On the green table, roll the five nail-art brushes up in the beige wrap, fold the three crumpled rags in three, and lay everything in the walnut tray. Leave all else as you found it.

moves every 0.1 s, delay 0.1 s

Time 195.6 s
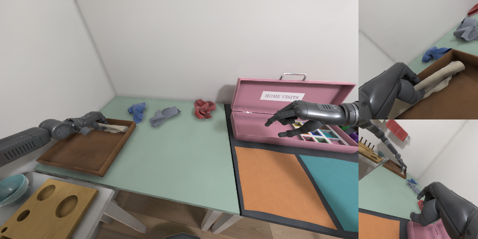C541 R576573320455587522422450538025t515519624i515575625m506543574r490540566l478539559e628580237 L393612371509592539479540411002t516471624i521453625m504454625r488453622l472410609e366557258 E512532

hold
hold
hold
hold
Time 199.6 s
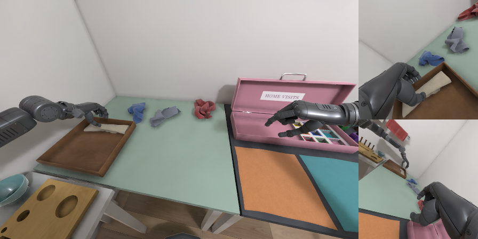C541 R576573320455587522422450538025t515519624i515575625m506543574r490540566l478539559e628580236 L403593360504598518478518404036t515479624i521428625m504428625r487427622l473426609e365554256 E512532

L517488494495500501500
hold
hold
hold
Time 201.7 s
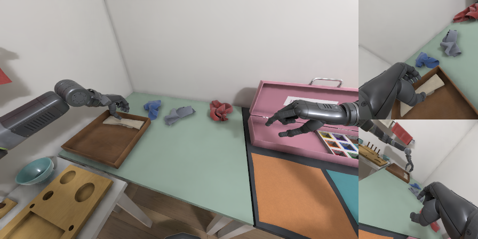C541 R576572319455587522422450538025t515519624i515575625m506543574r490540566l478539559e628580235 L428590367505599512465513407036t515479624i521428625m504428625r487427622l473426609e373559275 E512532

L528499510501505500500 B500501524
L530498509500505500500 B500501525
L530498508500505500500 B500501525
L531499508500506500500 B501500525
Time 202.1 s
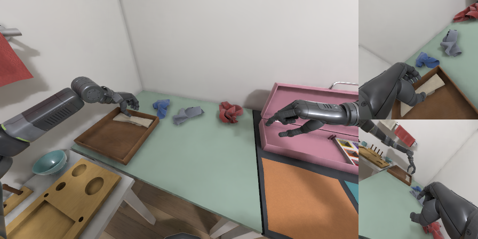C541 R576572319455587522422450538025t515519624i515575625m506543574r490540566l478539559e628580236 L441590372506599512458513410036t515479624i521428625m504428625r487427622l473426609e380561284 E512532

L531499508501506500500 B501500525
L532499508500505500500 B501501526
L532499506500505500500 B500501526
L530499505500505500500 B500501525
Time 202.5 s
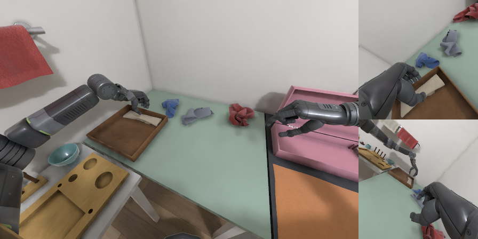C541 R576572319455587522422450538025t515519624i515575625m506543574r490540566l478539559e628580235 L451590375506599512452513413036t515479624i521428625m504428625r487427622l473426609e385562291 E512532

L530499504501505500500e517499516 B501501524
L531498505501505500500 B501501524
L530499505500505499500 B501500524
L528499504500505499500 B500500522
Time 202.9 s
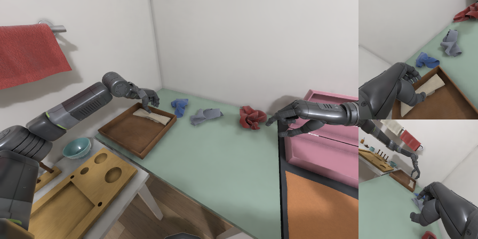C541 R576572319455587522422450538025t515519624i515575625m506543574r490540566l478539559e628580235 L464590377507599512446514417036t515479624i521428625m504428625r487427622l473426609e392562298 E512532

L526498502500505500500 B500501521
L525498502500504500500 B500501520
L523499501500504500500 B501501520
L522499501501504500500 B501500518
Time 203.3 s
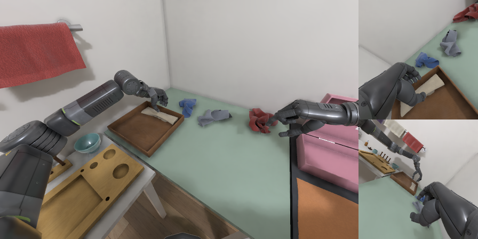C541 R576572319455587522422450538025t515519624i515575625m506543574r490540566l478539559e628580235 L474590378508599511441513420036t515479624i521428625m504428625r487427622l473426609e399563303 E512532

L521499501501504500500 B501500516
L519499501500503500500 B500500515
L517498500500502500500 B500501513
L513498499500502500500 B500501512
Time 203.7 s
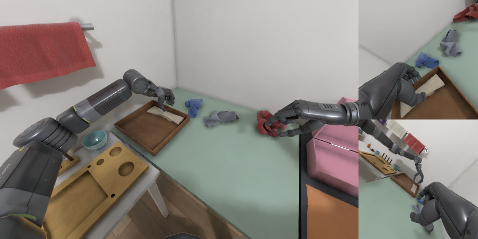C541 R576572319455587522422450538025t515519624i515575625m506543574r490540566l478539559e628580236 L483590379508599510437513423036t515479624i521428625m504428625r487427622l473426609e405563306 E512532

L511499499 B500500509
L509500500500502500500 B500500508
L508499499 B500500506
L504498499 B500500504
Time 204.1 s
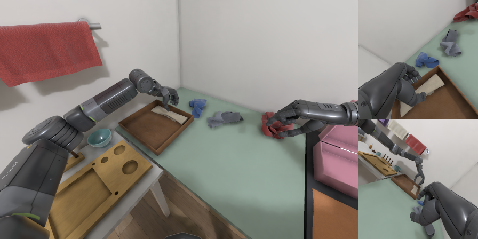C541 R576572319455587522422450538025t515519624i515575625m506543574r490540566l478539559e628580236 L487590379508599510435513425036t515479624i521428625m504428625r487427622l473426609e408563307 E512532

L502499499
hold
hold
hold
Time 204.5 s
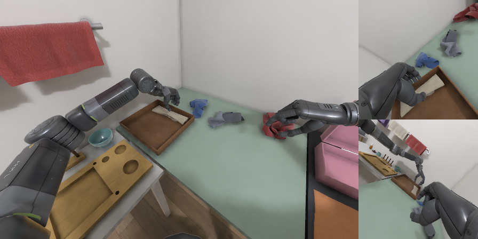C541 R576572319455587522422450538025t515519624i515575625m506543574r490540566l478539559e628580236 L488590379508599510435513425036t515479624i521428625m504428625r487427622l473426609e409563308 E512532

R503502507497505502500t500504500i500497500
R506505515494511503500t500505500i500495500
R509507519492514504500t500505500i500495500
R509507520493515505500t500505500i500495500
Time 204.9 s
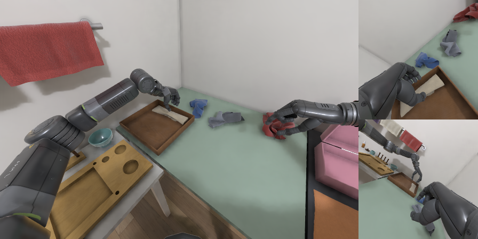C541 R578574323455587522428450548020t515523624i515572625m506543574r490540566l478539559e627580236 L488590379508599510435513425036t515479624i521428625m504428625r487427622l473426609e409563308 E512532

R509508520493515505500t500504500i500495500
R508508519493515505500t499500500i500499500
R508507519492514504500t501511497i502488497m500500499r500500499
R508507519492514504500t500502500i500498500m500501500r500500501
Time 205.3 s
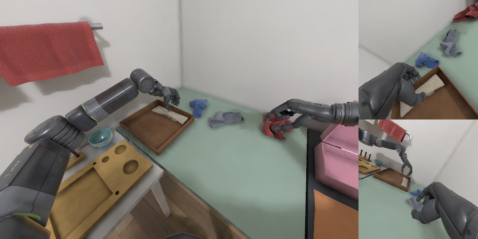C541 R581577331453585522442452566014t515526624i515568625m507543574r490540566l478539559e627581237 L488590379508599510435513425036t515479624i521428625m504428625r487427622l473426609e409563308 E512532

R508507520493515504500t501509498i501491498m500500499r500500499
R508508519493515504500t501518494i502483494m500500497r500500497l501500498
R508508519493514504500t499497501i499503501m500500501r500500501l500500501
R508508519492514505500r500500501
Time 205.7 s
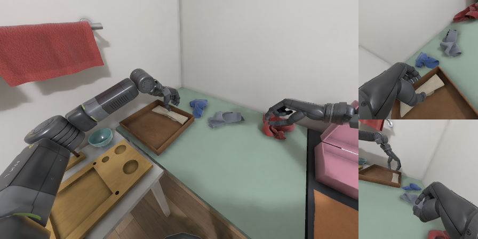C541 R585581340452585522461457582000t516540621i517553622m507543572r490540564l479539558e626581239 L488590379508599510435513425036t515479624i521428625m504428625r487427622l473426609e409563308 E512532

R507508520492515505500
R507508519493515504500
R507508519493515504500
R507509519493514504500e497496510
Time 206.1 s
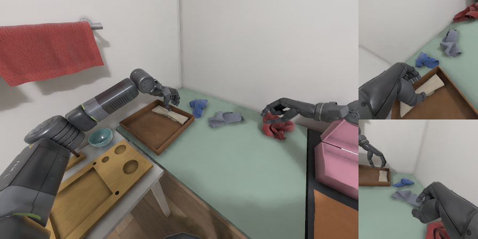C541 R588585348451584522481465592010t515529624i515565625m507544575r490540566l478539560e625580243 L488590379508599510435513425036t515479624i521428625m504428625r487427622l473426609e409563308 E512532

R507509519492514504500
R507509519492515504500
R506509519493515505500
R506510519493515505500
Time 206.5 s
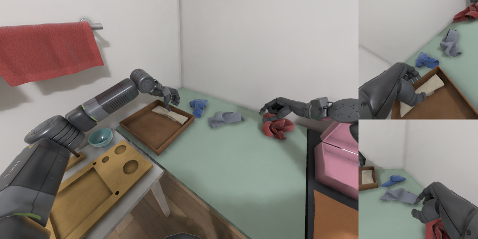C541 R591588355450584523499474596011t515528624i515565625m507544575r490540566l478539560e624579246 L488590379508599510435513425036t515479624i521428625m504428625r487427622l473426609e409563308 E512532

R506510519493514504500
R505510519492514504500
R504510519492514504500
R504512518492515504500
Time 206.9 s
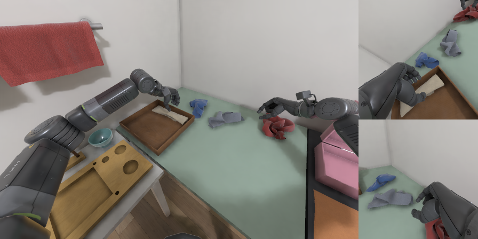C541 R593593363449583524519484597011t515528624i515565625m507544575r490540566l478539560e621579251 L488590379508599510435513425036t515479624i521428625m504428625r487427622l473426609e409563308 E512532

R504512518493515504500
R503513518493514504500
R501512518494512504500
R500513517495510503500
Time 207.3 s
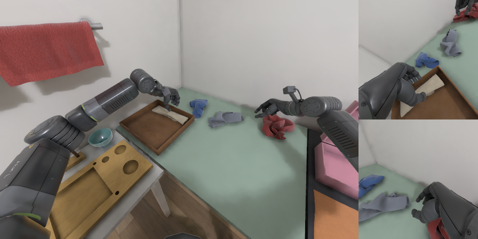C541 R595598370449582525538496592011t515528624i515565625m507544575r490540566l478539560e617579258 L488590379508599510435513425036t515479624i521428625m504428625r487427622l473426609e409563307 E512532

R499515516497506501500
R497516515
R495517513
R493517510
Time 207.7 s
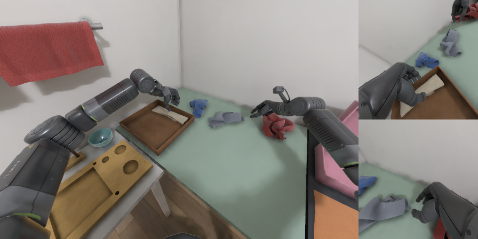C541 R594605377449582526545500589011t515528624i515565625m507544575r490540566l478539560e612579264 L488590379508599510435513425036t515479624i521428625m504428625r487427622l473426609e409563307 E512532

R495511505
hold
hold
hold
R499499499
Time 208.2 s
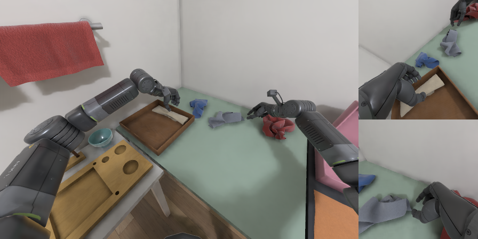C541 R593609379449582526545500589011t515528624i515565625m507544575r490540566l478539560e609581266 L488590379508599510435513425036t515479624i521428625m504428625r487427622l473426609e409563307 E512532

hold
R498499500
hold
hold
hold
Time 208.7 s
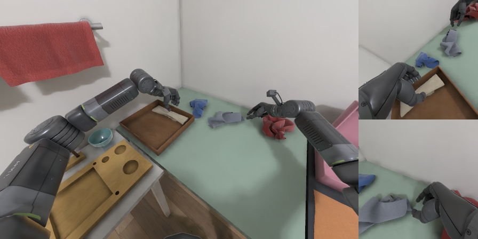C541 R592609379449582526545500589011t515528624i515565625m507544575r490540566l478539560e609581267 L488590379508599510436513425036t515479624i521428625m504428625r487427622l473426609e409563307 E512532

R496502500
R493507501
R491511502
R491511503
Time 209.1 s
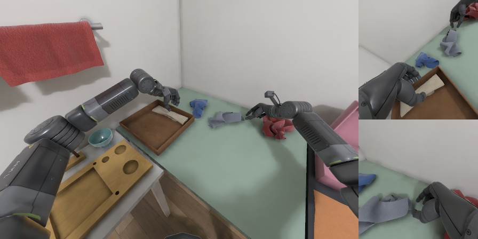C541 R590611380449582526545500589011t515528624i515565625m507544575r490540566l478539560e607582267 L488590379508599510435513425036t515479624i521428625m504428625r487427622l473426609e409563307 E512532

R491511503
R493510502
R495506501
hold
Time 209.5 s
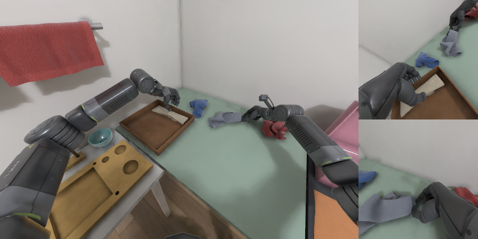C541 R588616381449582526545500589011t515528624i515565625m507544575r490540566l478539560e606584268 L488590379508599510435513425036t515479624i521428625m504428625r487427622l473426609e409563307 E512532

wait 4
R501498498
hold
hold
R499498499
